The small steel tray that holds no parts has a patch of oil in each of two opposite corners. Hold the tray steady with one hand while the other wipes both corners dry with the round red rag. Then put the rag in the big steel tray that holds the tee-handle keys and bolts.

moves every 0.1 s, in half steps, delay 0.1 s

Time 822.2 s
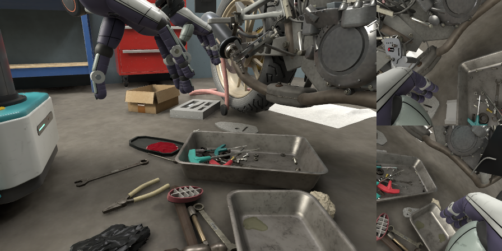C518 R485511331500600500594500534093t515490622i521603619m504605623r487605619l472601598e393433292 L507507413500600500406500466093t515510622i521397619m504395623r487394619l472398598e416457454

hold
R498504500 L500504498e477518466
R498516500e506508491 L498516498e447540413
R498524500e511512488 L496526499e437546382
R500518500e510510490 L500520502e448532378
R502506500e506504493 L502504502e466510401
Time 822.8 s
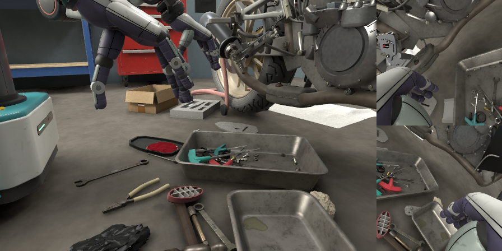C518 R485515331500600500594500534093t515490622i521603619m504605623r487605619l472601598e394435291 L507511413499600499406499466093t515510622i521397619m504395623r487394619l472398598e408464438

R502498500 L500496502e483498445
hold
hold
hold
R522508501500504500500t500502500i500498501m500498500r500498500l500498501 L500500500
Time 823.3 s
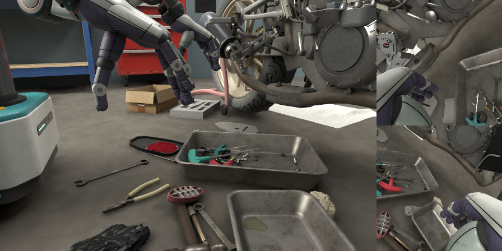C518 R485516331500600500594500534093t515490622i521603619m504605623r487605619l472601598e395435290 L507511413500600500406500466093t515510622i521397619m504395623r487394619l472398598e403465425

R548516504500510500500t500505500i500496501m500495500r500495500l500497502
R566526506500516500500i500496501m500495500
R576532506500518500500t500504500i500497501m500495500r500496500
R580540507500518502500t500504500i500499500m500495500r500496500l500497501
R580546509500518502500t500504500m500495500r500496500l500497502
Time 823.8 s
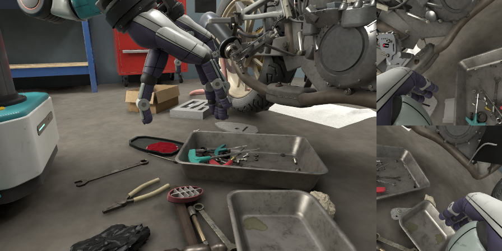C518 R501522333499600500597501523088t515496622i521599620m504599623r488599620l472598600e403446297 L507511413500600500406500466093t515510622i521397619m504395623r487394619l472398598e403465425

R579552511500520500500t500504500i500499500m500497500r500497500l500498501
R573558514500520500500t500502500l500501500
R565558514500518500500i500497501l500499501
R555556512500516500500t500501500i500496501m500499500r500499500
R543548511498514500500i500497501m500499500e548518543
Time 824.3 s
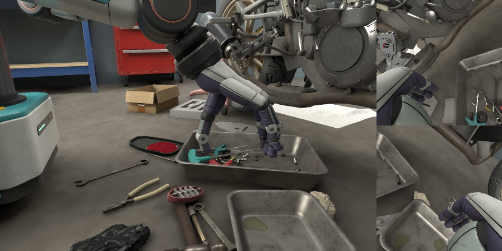C518 R521538336498600501600502505081t515500622i521597621m504595623r488596620l471596602e421460314 L507511413500600500406500466093t515510622i521397619m504395623r487394619l472398598e403465425

R531538509498510500500m500499500e540510523
R517520506500506498500m500501500e523504509
Rm500501500
Rt500499500
Rr500501500
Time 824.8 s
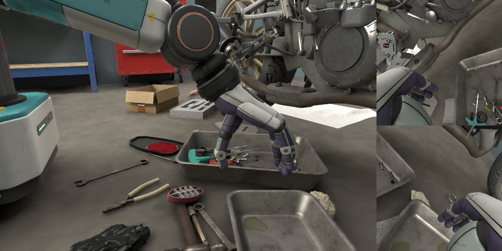C518 R527545338499600500600501498079t515501622i521594622m504595623r488595620l472595602e430463320 L507511413500600500406500466093t515510622i521397619m504395623r487394619l472398598e403465425

hold
hold
R511516506500502500500e520502504
R524534513500504500500e542504513
R533544517498506500500e554506524
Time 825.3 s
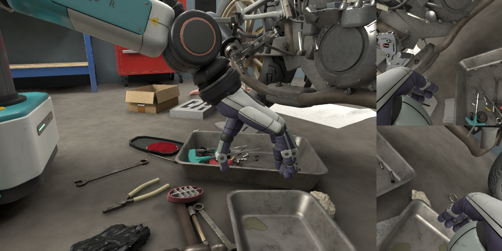C518 R528548339498600500600502497080t515500622i521594622m504595623r488596620l471595602e432463321 L507511413500600500406500466093t515510622i521397619m504395623r487394619l472398598e403465425

R537548518498506498500e561504529
R535552518500506498500e563502540
R530554515500506498500e563500550
R522556511e562498552
R514554509498502500500e565492549
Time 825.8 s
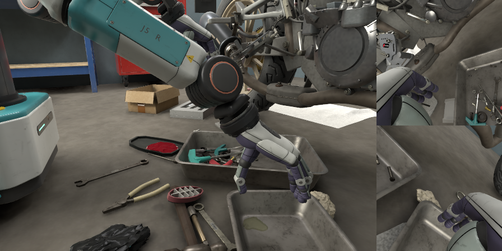C518 R537562343500600500600500492080t515500622i521594622m504595623r488596620l471595602e448464331 L507511413500600500406500466093t515510622i521397619m504395623r487394619l472398598e403465425

R507544504e561488542
R502532502e554486536
R498518508e533490526
R499506514e511496517
R499500512500500500500e499500512
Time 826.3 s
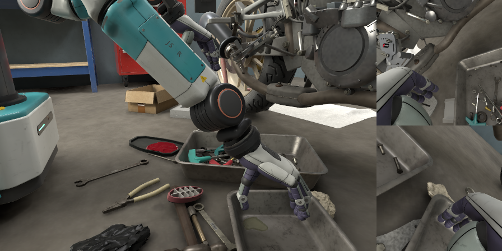C518 R539572345500600499600500491080t515500622i521594622m504595623r488596620l471595602e463461341 L507511413500600500406500466093t515510622i521397619m504395623r487394619l472398598e403465425

R499498516e497500512
R498498518500498500500e496500511
R498498518
R498498518t501500500
R496498520
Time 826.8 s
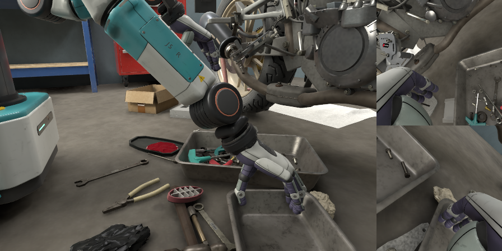C518 R538571350500600500600500492079t513500622i521594622m504595623r488596620l471595602e463461344 L507511413500600500406500466093t515510622i521397619m504395623r487394619l472398598e403465425

R496500520t503499500
R495500522500498500500
R495500522t504498500
R496500520t505498500
R496500520
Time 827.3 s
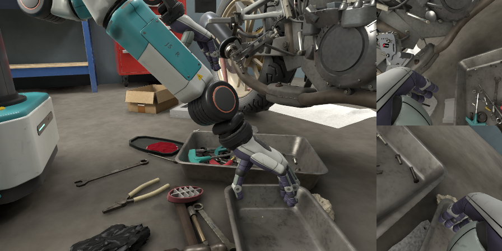C518 R537571355500600499600500493078t512501622i521594622m504595623r488596620l471595602e462461348 L507511413500600500406500466093t515510622i521397619m504395623r487394619l472398598e403465425

R494500517t506498500
R495498515500500500500t505497500
R497498512t505497500
hold
R500500502502500500500
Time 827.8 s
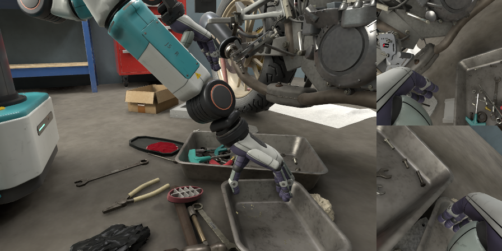C518 R537571359500600499600500494080t515500622i521594622m504595623r488596620l471595602e461461351 L507511413500600500406500466093t515510622i521397619m504395623r487394619l472398598e403465425

hold
hold
Rt502499500
hold
Rt501499500
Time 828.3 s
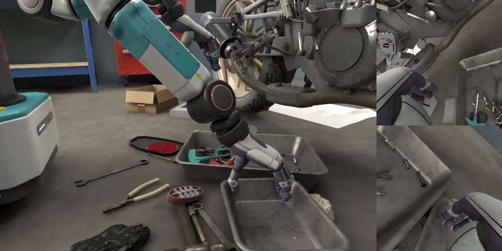C518 R537572359499600500600501494080t517499622i521594622m504595623r488596620l471595602e462461351 L507511413500600500406500466093t515510622i521397619m504395623r487394619l472398598e403465425

hold
hold
R500498500t499500500
hold
hold
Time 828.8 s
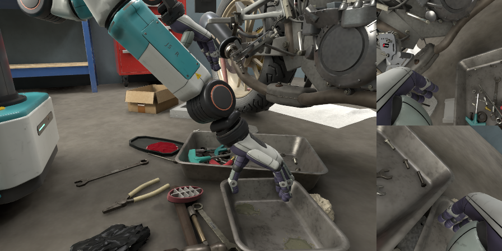C518 R537572359499600500600501494081t517499622i521594622m504595623r488596620l471595602e462461351 L507511413500600500406500466093t515510622i521397619m504395623r487394619l472398598e403465425

R501484486498500500500t499501500 L488490518500504500500e491502533
R500466480t499501500 L473482539500508500500e481504572
R494442489 L464476552500510500500e475502599
R487424501t499501500i500491501m500498500r500499500l501499501 L461474557500512500500e474494611
R477412513502494498500t499505500i500487501m500495500r500496500l501496502e419510448 L458472563500514500500e466486601
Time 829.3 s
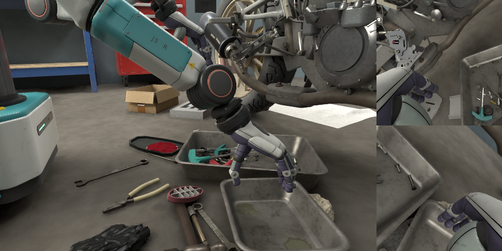C518 R536562356499600499600501494079t516500622i521594622m504595623r488596620l472595602e451464344 L501507422500600500404500472093t515510622i521397619m504395623r487394619l472398598e400466438

R464410527502486498500t500508500i500486501m500492500r500492500l501493503e430502428 L456472562500514500500e460482581
R441432547500480500500t500511500i500488500m500490500r500490500l500491503e445494421 L456472562500512500500
R425456564500474502500t500510500i500489500m500489500r500489500l500491503e462490428 L458472563500512502500
R417474570500472502500t500508500i500489500m500489500r500489500l500490502e468490448 L458474561500512502500
R417484572502474500500t500506500i500496500m500489500r500489500l500491502e465494474 L461474557500512500500
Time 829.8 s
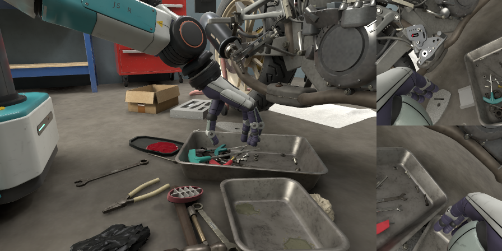C518 R521544368499600499599501511050t515512622i521573623m504582623r488583620l472583606e433464327 L489499439500600500401500484093t515510622i521397619m504395623r487394619l472398598e388460462

R419486573502474500500t500506500i500497500m500489500r500489500l500491501e463496492 L467478550500510500500
R421486575500472500500t500507500i500498500m500495500r500495500l500492501e476496489 L473482539500508500500
R420488577500472500500t500508500m500495500r500495500e486496487 L485490521
R419492575500472500500t500508500r500496500e484498499
R420496577502472500500t500505499i500496500m500496500e483500511
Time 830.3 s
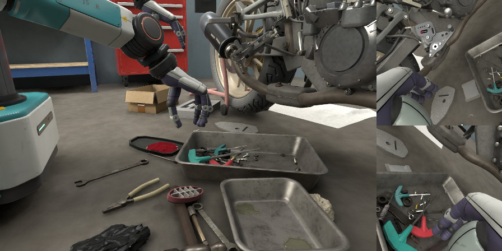C518 R498541389499600499593501537031t515523622i521568623m504570623r488571620l472571608e425463322 L482495449500600500400500491093t515510622i521397619m504395623r487394619l472398598e380452475

R424500580502474502500t501517494i500489498m500493498e502502509 L500498500
R425504582500474502500t500502500i500501500m500499500e507504516
R427510583500472500500i500504500e500506531
R429516585500472500500i500506501m500503501e497508542
R433524582500474502500
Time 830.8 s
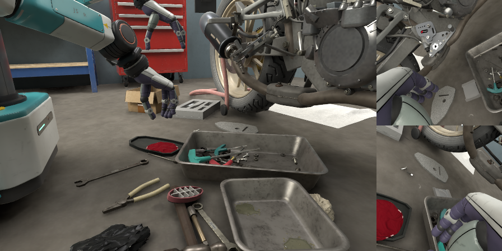C518 R476542411499600499580501560022t515529622i521567623m504567623r488568620l472570608e423463327 L482495449500600500400500491093t515510622i521397619m504395623r487394619l472398598e380452475

R444538572502476502500
R455552558502478500500
R472558535500486500500
R488552516
R497530503
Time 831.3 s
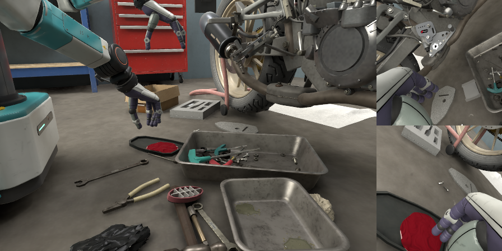C518 R464555426499600498568502573024t515528622i521568623m504567623r488568620l472570608e424465341 L482495449500600500400500491093t515510622i521397619m504395623r487394619l472398598e380452475

hold
hold
hold
R510518512502496500500
R520536529503490503500
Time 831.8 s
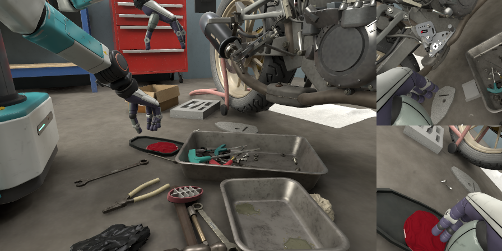C518 R464558427499600499568502573024t515528622i521568623m504567623r488568620l472570608e425465344 L482495449500600500400500491093t515510622i521397619m504395623r487394619l472398598e380452475

R525546536503488503500e570498556
R522550533502488502500e576492565
R518546520502490502500e558488564 L500500500
R509536508502492502500e536488553
R500520502
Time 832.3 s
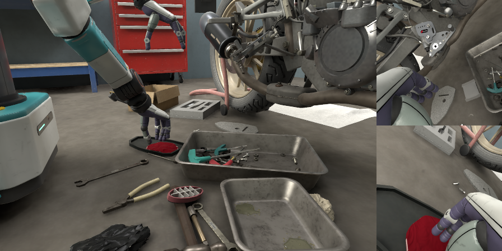C518 R469571434497600500560502580024t515528622i521568623m504567623r488568620l472570608e440464359 L482495449500600500400500491093t515510622i521397619m504395623r487394619l472398598e380452475

R500506502
R500500500
hold
hold
R500502500
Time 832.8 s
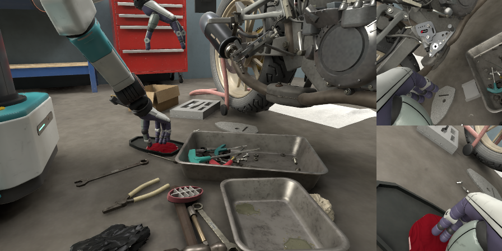C518 R469573435496600501559502581024t515528622i521568623m504567623r488568620l472570608e442462364 L482495449500600500400500491093t515510622i521397619m504395623r487394619l472398598e380452475

R500506500
R502508500
R500508500e508494520
R500508500e510494521
R500508500e509492524
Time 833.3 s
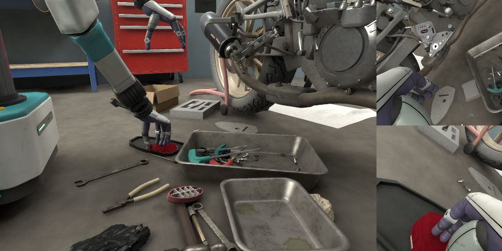C518 R469575435496600501559502581024t515528622i521568623m504567623r488568620l472570608e442461367 L482495449500600500400500491093t515510622i521397619m504395623r487394619l472398598e380452475

R498508502e514488530
R500508500e520486533
R500506500e518486532
R498498498e495502493
R499498496m500503501e489510477
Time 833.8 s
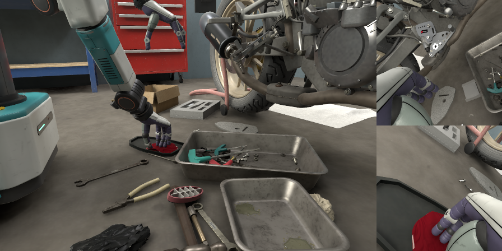C518 R469576436497600501559502581024t515527622i521568623m504565622r488568620l472570608e446458375 L482495449500600500400500491093t515510622i521397619m504395623r487394619l472398598e380452475

Rm500503501
hold
hold
Rm500503501
R498500500
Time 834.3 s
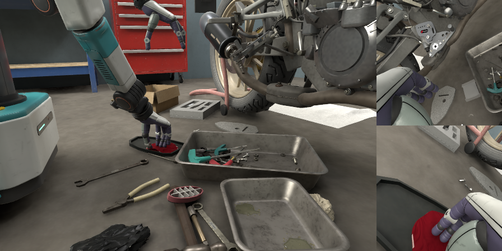C518 R469576435496600501559502581024t515528622i521568623m504567623r488568620l472570608e445459373 L482495449500600500400500491093t515510622i521397619m504395623r487394619l472398598e380452475

R492504500500500502500m499503501e506492518
R496506499e515484536
R503504495500500500500t500501500i500499500m500502501r500498500l500501500e512486529
Rt500505500i500495500m500498501r500494500l500497500
Rm500498501
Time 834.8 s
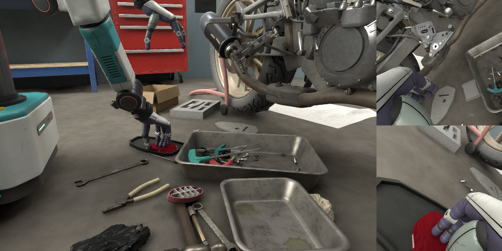C518 R469576436496600501559501581023t516528622i521567623m504566622r488567620l472571608e447457378 L482495449500600500400500491093t515510622i521397619m504395623r487394619l472398598e380452475

R500504492i500494499m500497501r500494500
Rt500504500i500495499m500497501r500494500l500498500
Rm500497501r500494500l500495500
Rt499504500i500499500m500497501r500494500l500494500
Rt499504500m500497501r500494500l501493500
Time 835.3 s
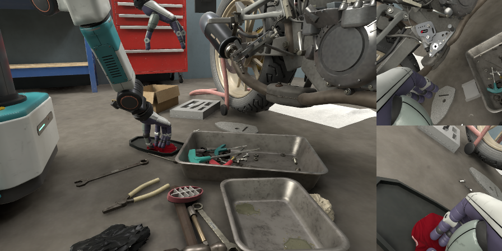C518 R469576436496600501559501581010t516534622i521559622m504559622r488557620l472565608e447456378 L482495449500600500400500491093t515510622i521397619m504395623r487394619l472398598e380452475

Rm500497501r500494500l501493499
Rt500503500i500497499m500497501r500494500l500493499
Rt500504500i500496499m500497501r500495500
Rm500497501
Rt500503501i500502501m500497501
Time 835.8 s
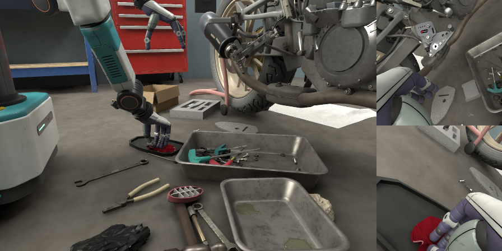C518 R469576436496600501559501581000t515539621i521556621m504551622r488548620l472555607e447456378 L482495449500600500400500491093t515510622i521397619m504395623r487394619l472398598e380452475

Rt500503501m500497501
Rt500499500i500499500m500497501
Ri500496499
Ri500496499m500501500
Ri500496499
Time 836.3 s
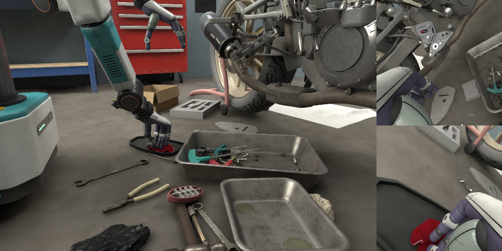C518 R470576436496600501559501581000t515538622i521555621m504547623r488547620l472555607e447456379 L482495449500600500400500491093t515510622i521397619m504395623r487394619l472398598e380452475

Ri500496499l500504501
Ri500496499
Ri500496499
Rt500506498i500498499m500499500l501500500
Rt501513495i499495498m500497499l501499500
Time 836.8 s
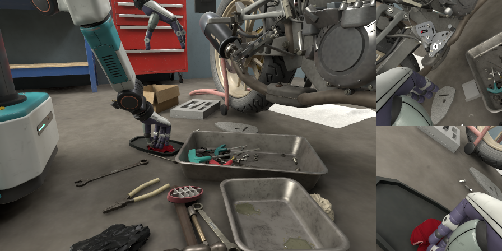C518 R470576436496600501559501581000t516539622i521551620m504548622r488547620l472558608e447456378 L482495449500600500400500491093t515510622i521397619m504395623r487394619l472398598e380452475

Rt502518492i499492497m500496498l501498500
hold
Rl500499500
hold
hold
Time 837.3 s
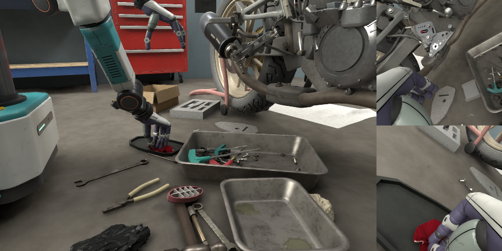C518 R469576436496600501559501581000t516542621i521550620m504547621r488547620l473557607e447457378 L482495449500600500400500491093t515510622i521397619m504395623r487394619l472398598e380452475

hold
R499502496
hold
hold
hold
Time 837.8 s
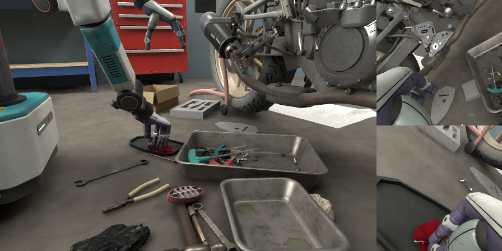C518 R469576436496600501559501581000t516542621i521550620m504547621r488547620l473556607e447457378 L482495449500600500400500491093t515510622i521397619m504395623r487394619l472398598e380452475

hold
hold
hold
hold
hold
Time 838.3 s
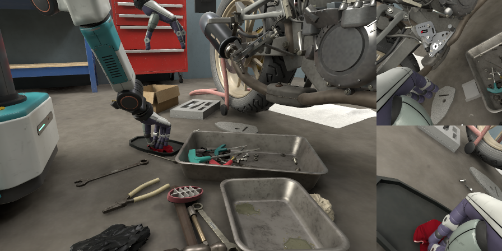C518 R469576436496600501559501581000t516542621i521550620m504547621r488547620l473556607e447457378 L482495449500600500400500491093t515510622i521397619m504395623r487394619l472398598e380452475

hold
hold
hold
hold
R497502495
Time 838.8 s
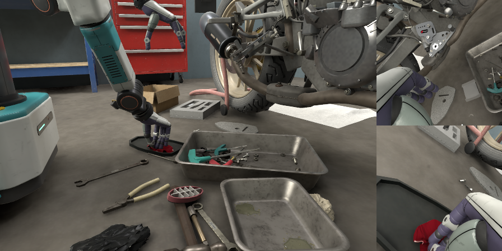C518 R469576436496600501559501581000t516542621i521550620m504547621r488547620l473556607e447457378 L482495449500600500400500491093t515510622i521397619m504395623r487394619l472398598e380452475

hold
hold
hold
R484502488500500502500e537510459
R491484492e574516420
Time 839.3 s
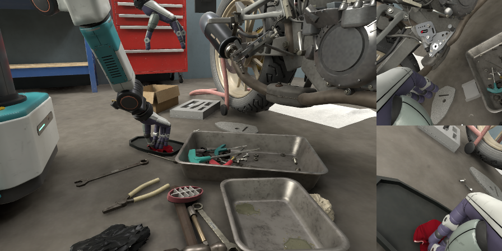C518 R470576436497600501559501581000t515542621i521550620m504547622r488547620l473556607e447457378 L482495449500600500400500491093t515510622i521397619m504395623r487394619l472398598e380452475

R488468481e600516386
R465464456488498510500l500499500e607512372
R449450442e607500374
R454434449e596488394
R477422475m501499499r500504499e572480430
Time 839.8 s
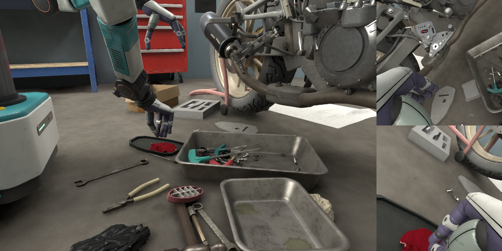C518 R471564436498600502559499581000t515542620i521550620m504547622r488547620l473556607e463459360 L482495449500600500400500491093t515510622i521397619m504395623r487394619l472398598e380452475

R497426495l500499500e552480458
R503436503t502513495i499493497m500500499
R502448502t500503499i500499499m500501500
R503468503t500501500i501500500m500502501
R500488502
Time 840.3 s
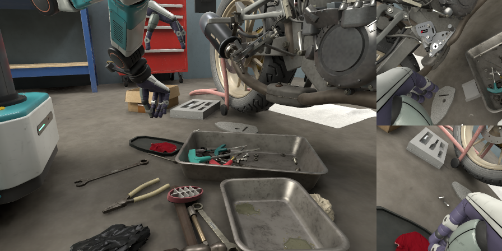C518 R470547434496600501559502581000t515542621i521551620m504549622r488551619l472555607e477454347 L482495449500600500400500491093t515510622i521397619m504395623r487394619l472398598e380452475

Rt500501499i500499499
Rt500502499
hold
hold
R502520498t500501500i500499500m500501500r500501501l500501500
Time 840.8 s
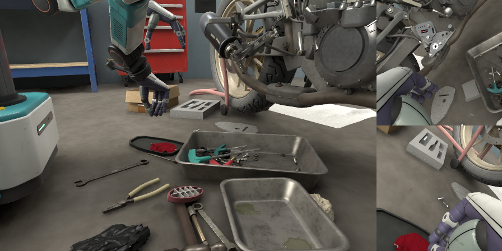C518 R470546434496600501559502581000t515541621i522552620m505550623r488551619l472555607e478453347 L482495449500600500400500491093t515510622i521397619m504395623r487394619l472398598e380452475

R505542497498498500500t500496501i500505502m499507501r500507501l499506501
R505554497497498497500t500490501i500511503m499511501r500511501l500509501
R507558497497498497500t500487501i499514503m500516501r500514500l499513501e471512533
R507560495m500511499l500509500e468512536
R505560495498500498500t500495500m500506499e459512538
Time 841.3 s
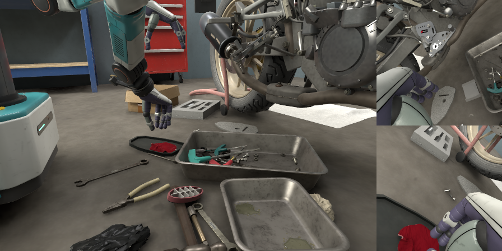C518 R472559433497600498558503582018t515531622i521564623m504564624r488564620l472566608e472456352 L482495449500600500400500491093t515510622i521397619m504395623r487394619l472398598e380452475

R503556497i500501500l501502500e454512541
R502550498
R504538501
R502530500l500501500
R500522498l500500499
